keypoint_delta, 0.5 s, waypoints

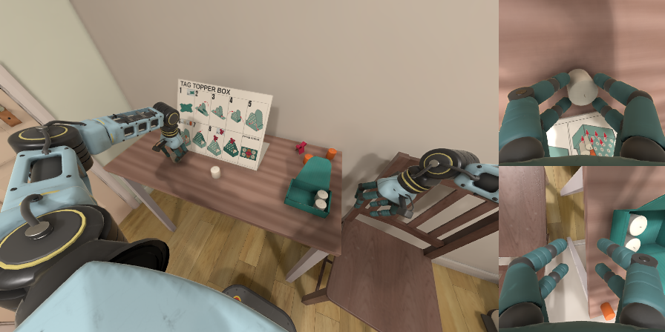R 372 476 262, -24 97 10, -89 -26 39, 36, tips 19 -26 131, 19 26 131, -19 26 131, -19 -26 131. L -337 528 542, -21 97 9, -89 -23 40, 28, tips 18 22 131, 19 -22 130, -19 -22 131, -19 22 131. Base. Head 27 48. Camera 567, 0 75 67, 100 0 0

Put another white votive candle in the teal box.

R500500500496499502504501498t500500500i500500500m500500500r500500500 L500501500509503496492499503t500498501i500508501m500502500r500492501
